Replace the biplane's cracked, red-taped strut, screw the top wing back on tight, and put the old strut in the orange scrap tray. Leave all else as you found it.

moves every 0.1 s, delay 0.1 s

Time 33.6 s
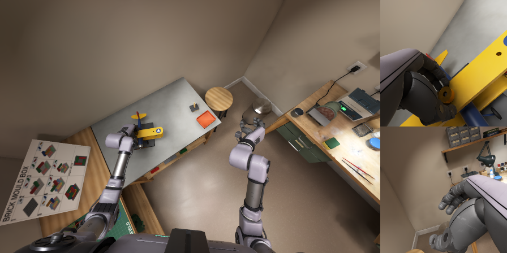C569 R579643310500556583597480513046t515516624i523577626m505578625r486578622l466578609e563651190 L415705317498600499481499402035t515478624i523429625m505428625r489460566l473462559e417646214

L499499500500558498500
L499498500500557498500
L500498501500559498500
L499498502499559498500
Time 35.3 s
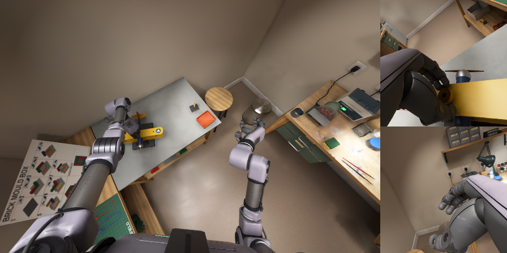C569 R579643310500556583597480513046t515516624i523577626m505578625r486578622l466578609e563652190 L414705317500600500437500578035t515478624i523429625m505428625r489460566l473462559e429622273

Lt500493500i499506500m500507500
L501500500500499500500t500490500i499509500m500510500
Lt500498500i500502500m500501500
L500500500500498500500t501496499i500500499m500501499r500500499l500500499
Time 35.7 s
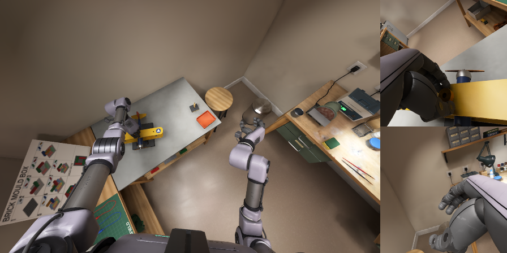C569 R579643310500556583597480513046t515516624i523577626m505578625r486578622l466578609e563652190 L414705317500600500436500577022t515472625i522435625m505434626r489460566l473462559e429622273

L500500500500496500500t501489497i500503499m500505498r500500497l500500498
L500500499500490500500t502482494i499507498m500509496l500500497
L500500499500481500500m500508497r500500497
L500501499500466500500t502482494i499508498m500508497r500500497l500500498
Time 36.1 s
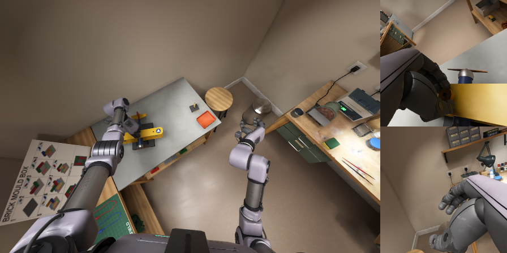C569 R579643311500556583597480513046t515516624i523577626m505578625r486578622l466578609e563652190 L414705317500600500425500566019t515470624i522436624m505436624r489460563l473462557e426625269

L500501499500452500500l500500498
L500500499501447500500t502483495r500500497l500500498
L501500499501446499500l500500498
L501500499501444499500r500499497l500499498
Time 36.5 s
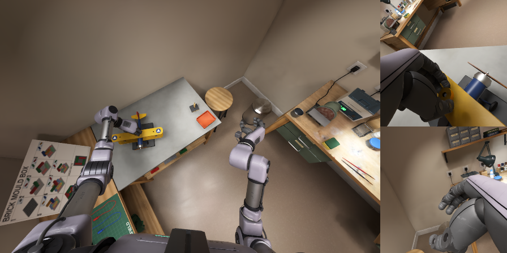C569 R579643310500556583597480513046t515516624i523577626m505578625r486578622l466578609e563652190 L414705316499600500400499497018t515469624i522436625m505436625r489460559l473462554e412636246

L501500500501444499500
L501500500501445499500
L501500500501445500500r500499498l500499498
L501500501501445500500
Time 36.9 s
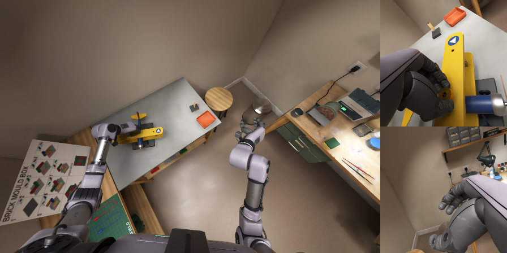C569 R579643310500556583597480513046t515516624i523577626m505578625r486578622l466578609e563652190 L415705316499600498434499425018t515469624i522435625m505435625r488458557l473461552e407641222

L500500501501445500500
L500500501501444501500
L500500501501445501500
L500500501501445501500
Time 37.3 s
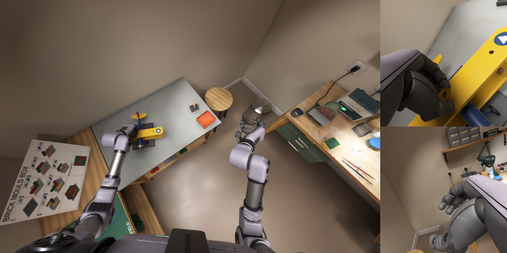C569 R579642310500556583597480513046t515516624i523577626m505578625r486578622l466578609e563652190 L415705317501600499509499400018t515469624i522435625m505436625r488458556l472461551e422648212

L500500502501444502500
L500500502500444502500
L499500502500445501500
L499500502500445501500
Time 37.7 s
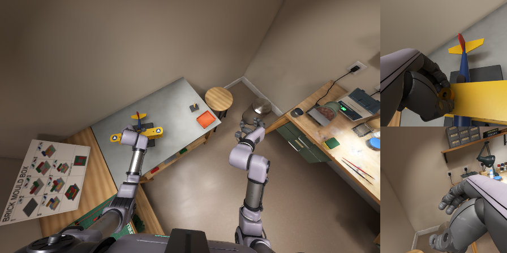C569 R579643310500556583597480513046t515516624i523577626m505578625r486578622l466578609e563652190 L415705317501600500579499439018t515469624i522436625m505436624r488458556l472461551e440651220

L498500502499445501500
L498500502499444501500
L498500501499446501500
L498500501499449501500
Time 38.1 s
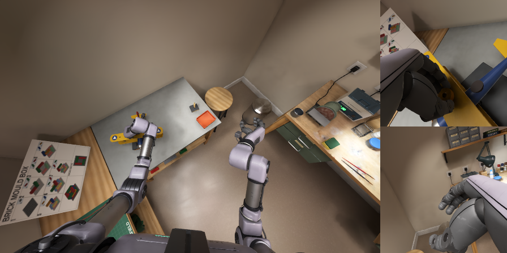C569 R579643310500556583597480513046t515516624i523577626m505578625r486578622l466578609e563651190 L415705318501600501599499517018t514470624i522436625m505436624r488458556l472461551e448647240

L497500501499453500500
L497500500499458500500
L497499500499463500500
L497499500499468500500
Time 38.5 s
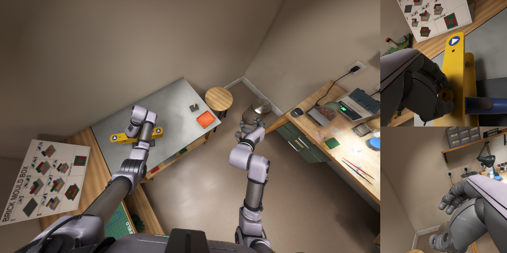C569 R579642310500556583597480513046t515516624i523577626m505578625r486578622l466578609e563652190 L414705318500600500569500572018t514470624i522436625m505436624r488458556l472461551e446638258

L498500499499473500500
L498500499500478500500t504482495i499508498m500507498r500499500l500499500
L498499499500483500500
L498499499500490500500
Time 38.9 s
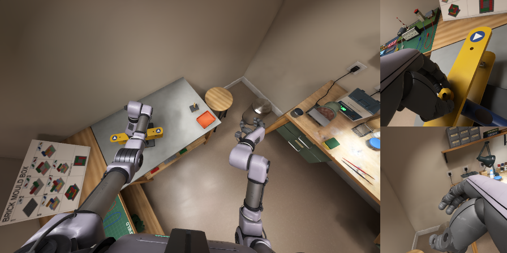C569 R579643310500556583597480513046t515516624i523577626m505578625r486578622l466578609e563652190 L414705317500600500542500591018t515470624i522436625m505436625r488457556l472460551e444632266

L498498500
L498497500
L498496500
hold
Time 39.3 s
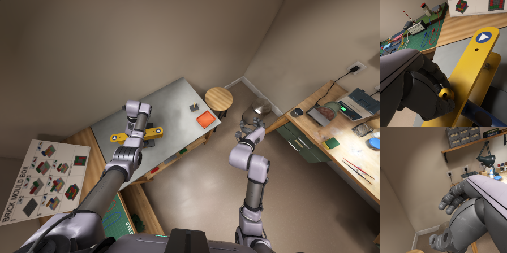C569 R579642310500556583597480513046t515516624i523577626m505578625r486578622l466578609e563652190 L414704317500600500539500592018t515470624i522436625m505436625r488457556l472460551e444632266

hold
hold
L498494500499507500500
L498489500499514500500
L499486500500522500500
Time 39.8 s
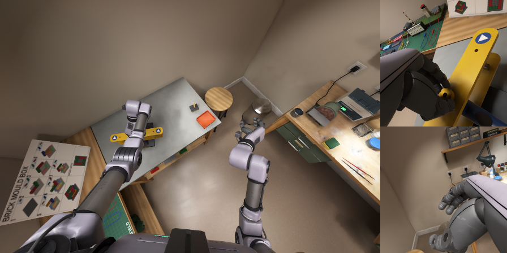C569 R579642311500556583597480513046t515516624i523577626m505578625r486578622l466578609e563652190 L414702317500600500545500589018t516469624i522436625m505436625r488457556l472460551e444634263

L501486500500528499500t501489497i500506498m500505499
L505488499500532496500t501488496i499507498m500505498
L507491497500533492500t501486495i499508497m500506497
L510495494499533487500t501484495i499509497m500508497
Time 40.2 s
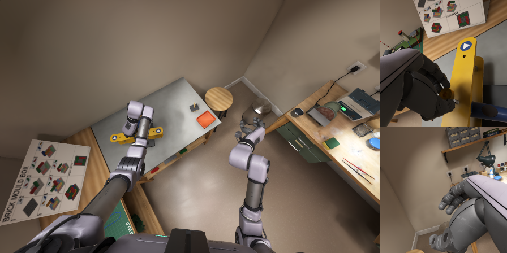C569 R579643311500556583597480513046t515516624i523577626m505578625r486578622l466578609e563652190 L415696317504600500578497562019t516469624i522435625m505436625r488457556l472460551e446642251

L512499492498532484500t501483494i499510497
L513501492498532483500
L514501492498532483500
L515500492499533484500
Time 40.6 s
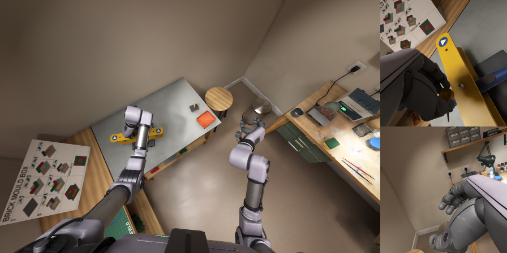C569 R579643310500556583597480513046t515516624i523577626m505578625r486578622l466578609e563652190 L421696313525596490595477519018t516469624i522435625m505436625r488457556l472460551e443647241

L515500492500534486500t501487496i499508497m500507497
L516501491502534487500t501490497i500507498m500505498
L516501492503534488500
L516500491504534489500t501488497
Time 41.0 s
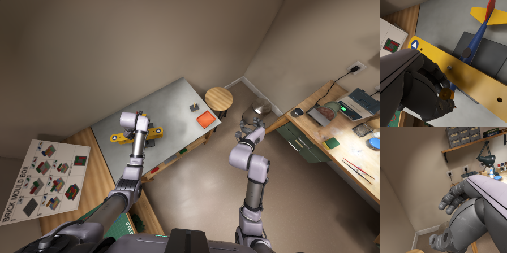C569 R579643311500556583597480513046t515516624i523577626m505578625r486578622l466578609e563652190 L428696309535590475586458471019t515469624i522435625m505436625r488457556l472460551e441649231

L517500491505534491500t501486496i499508498m500506498
L518500490506535492500t501488497i499507498m500505498
L519500490508536493500t501486496i499508498m500506498
L518500490510535494500t501484495i499509497m500507497
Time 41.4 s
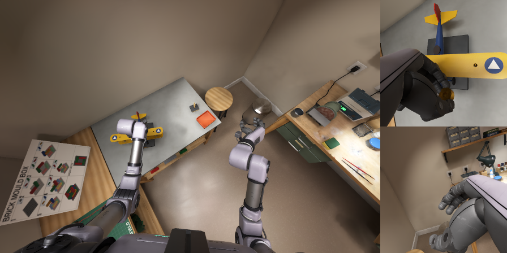C569 R579643310500556583597480513046t515516624i523577626m505578625r486578622l466578609e563652190 L436696305530588464553453430019t515469624i522435625m505436625r488457556l472460551e440651222

L518500490511534496500i499510497m500508497
L518499490512533497500
L519499489513533498500
L519500487515533500500
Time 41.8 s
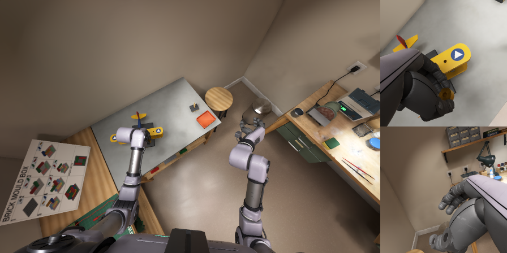C569 R579643311500556583597480513046t515516624i523577626m505578625r486578622l466578609e563652190 L443695300517593467507466406018t515469624i522436625m505436625r488457556l472460551e441652212

L519501487517533501500
L519504487518532502500
L518511487518530502500
L515530489515524502500
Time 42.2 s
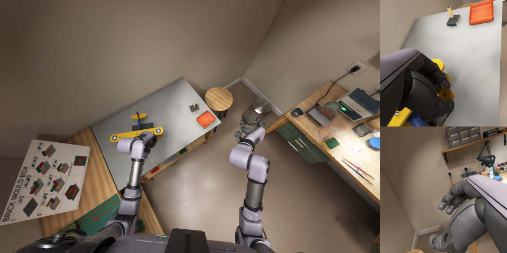C569 R579643310500556583597480513046t515516624i523577626m505578625r486578622l466578609e563652190 L451697296503599487462489408018t515469624i522436625m505436625r488457556l472460551e443651199

L510549492511518501500
L505557496505509500500
L500557499
L500556500
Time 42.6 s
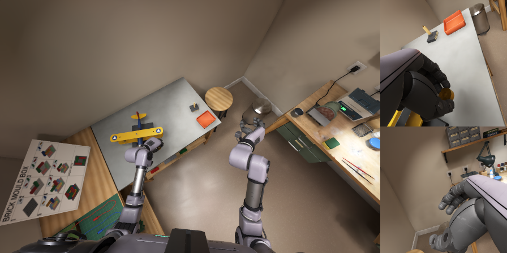C569 R579643310500556583597480513046t515516624i523577626m505578625r486578622l466578609e563651190 L454717293500600500443500418018t515469624i522436625m505436625r488457556l472460551e444651197

L500552500
L500540500
L499528500
L499518500
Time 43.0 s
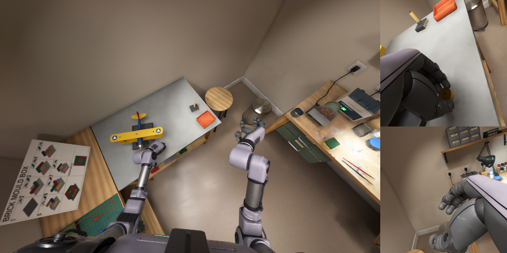C569 R579642310500556583597480513046t515516624i523577626m505578625r486578622l466578609e563652190 L454737293500600500443500418018t515469624i522436625m505436625r488457556l472460551e445652204

L500511500
Lt502487496i499508498m500506498
Lt501490497i500506498m500505498
hold
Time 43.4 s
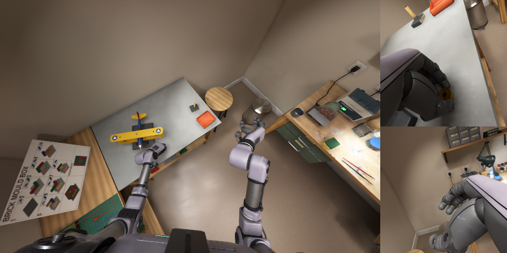C569 R579643310500556583597480513046t515516624i523577626m505578625r486578622l466578609e563651190 L454741293500600500443500418019t515469624i522436625m505436625r488457556l472460551e445652206

hold
L500501500500501500500t501494498i500503499m500502499
Lt500499500i500500501m500500501
Lt501500500i500499500m500499500
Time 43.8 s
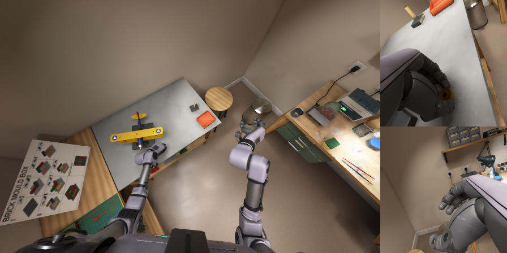C569 R579643310500556583597480513046t515516624i523577626m505578625r486578622l466578609e563651190 L454742293500600500442500418020t515471624i522436624m505436625r488457556l472460551e445652206

Lt500501500i500499500m500499500
Li500499500m500499500
L500498500t500501500i500499500m500498500
L500489500t500505500i500495500m500494500
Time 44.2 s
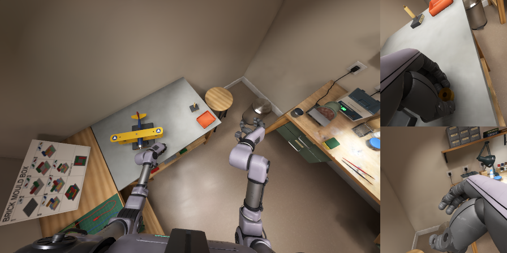C569 R579643310500556583597480513046t515516624i523577626m505578625r486578622l466578609e563652190 L454742293500600500442500418023t515472624i522434625m505434625r488457556l472460551e445652206

L500479500t500509500i501491500m500492500r500502504l500501504
L500465500t500511500i501489500m500490500r500503506l501502505
L500454500t500511500i501488500m500489500r500503507l501502506
L500445500t500511500i501489500m500489500r500501506l500501504
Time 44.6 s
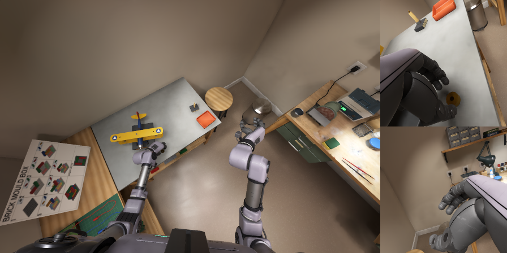C569 R579643311500556583597480513046t515516624i523577626m505578625r486578622l466578609e563651190 L454730293500600500442500418043t515482624i523423625m505424625r489460561l473462555e444651199

L500441500t500511500i501489500m500489500l500501503
L499438502500499501500t500512500i501489500m500489500l500500502
L496440503499496503500t500512500i501489500m500489500r500500501
L488452508496488509500m500492500
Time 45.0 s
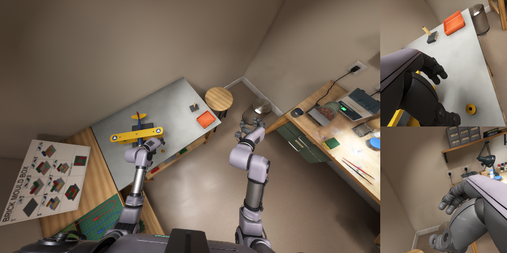C569 R579643310500556583597480513046t515516624i523577626m505578625r486578622l466578609e563651190 L454704293499600500444500417072t515496624i525409625m505410625r489460565l473462559e444651195

L480469515494479515500i500497500
L475486520494474519500
L471498521496472523500
L469503521499473526500
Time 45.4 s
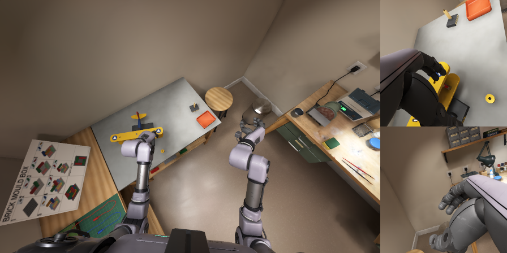C569 R579643310500556583597480513046t515516624i523577626m505578625r486578622l466578609e563652190 L444693299478597489474484405084t515503624i525404625m505404625r489460566l473462560e457652205

L468504522502476528500
L465505524505479530500
L464506525509483531500
L463510525512488531500
